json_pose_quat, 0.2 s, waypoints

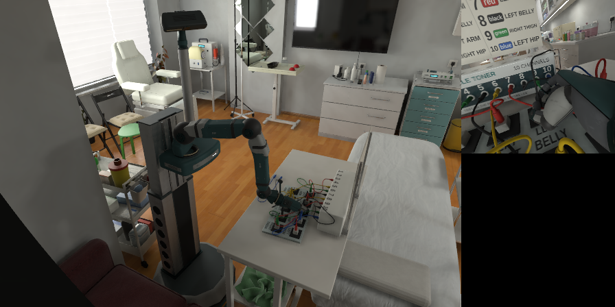R 634 239 894, 42 71 -56, 89 -44 10, 1, tips 17 36 106, 19 59 109, 7 45 64. Base. Camera 1026 -962 1915, -51 71 -49, 82 57 -3
{"arm": {"position": [0.634, 0.239, 0.894], "rotation": [0.207, -0.738, -0.486, -0.420], "gripper": 0.001, "thumb": [0.017, 0.036, 0.106], "index": [0.019, 0.059, 0.109], "middle": [0.007, 0.045, 0.064]}, "base": [0.000, 0.000, 0.000]}

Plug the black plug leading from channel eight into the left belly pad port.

{"arm": {"position": [0.632, 0.237, 0.894], "rotation": [0.206, -0.738, -0.486, -0.419], "gripper": 0.007, "thumb": [0.017, 0.030, 0.106], "index": [0.018, 0.064, 0.108], "middle": [0.007, 0.043, 0.072]}}
